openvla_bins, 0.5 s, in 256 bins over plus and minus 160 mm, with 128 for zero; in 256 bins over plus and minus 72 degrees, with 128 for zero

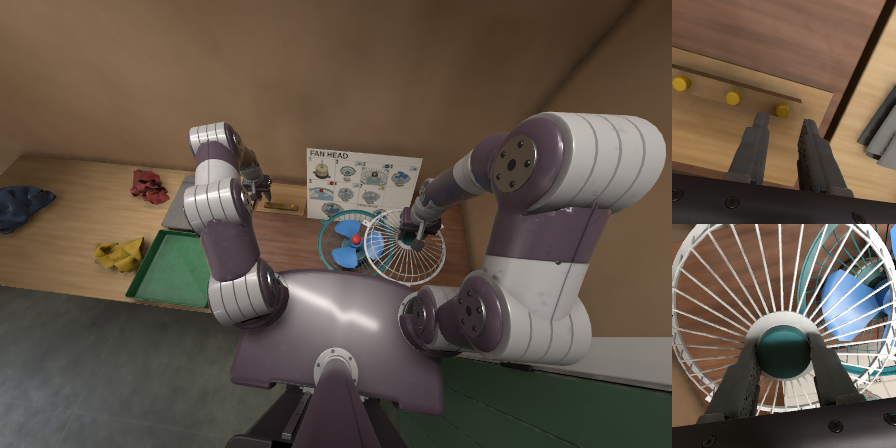R 224 36 681, 2 45 89, -99 -14 9, 46. L -302 -112 946, 0 45 89, -100 -2 1, 29. Base. Camera 873, 0 -45 -89

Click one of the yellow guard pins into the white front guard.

57 120 141 128 129 131 99 128 133 138 128 128 128 79 128 128 128
